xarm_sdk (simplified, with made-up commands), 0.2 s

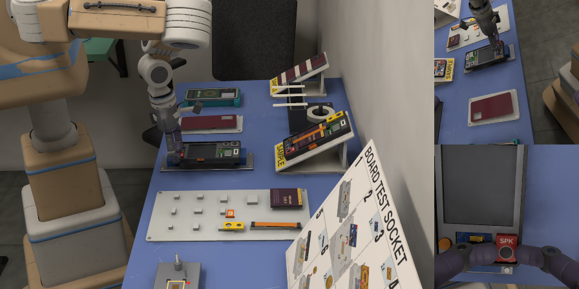R 275 -261 43, 13 -3 -99, -40 -92 -2, 13, tips 0 -15 130, 0 14 131. L 297 66 301, -10 -74 -67, -83 43 -35, 126, tips 0 75 146, 0 -74 147. Base. Camera -22 -1456 800, 27 81 -51, 93 -35 -6
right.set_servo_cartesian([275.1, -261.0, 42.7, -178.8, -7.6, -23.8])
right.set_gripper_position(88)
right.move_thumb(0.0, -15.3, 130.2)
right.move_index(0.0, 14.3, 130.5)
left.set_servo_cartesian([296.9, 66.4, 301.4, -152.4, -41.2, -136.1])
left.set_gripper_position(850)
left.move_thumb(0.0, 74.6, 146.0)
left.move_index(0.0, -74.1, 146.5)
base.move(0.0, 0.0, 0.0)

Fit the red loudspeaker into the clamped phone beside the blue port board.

right.set_servo_cartesian([274.9, -261.3, 42.5, -178.8, -7.6, -23.8])
right.set_gripper_position(0)
right.move_thumb(0.0, -13.8, 129.7)
right.move_index(0.0, 11.8, 129.5)
left.set_servo_cartesian([296.8, 66.1, 301.4, -152.4, -41.1, -136.1])
base.move(-0.1, -0.1, 0.0)
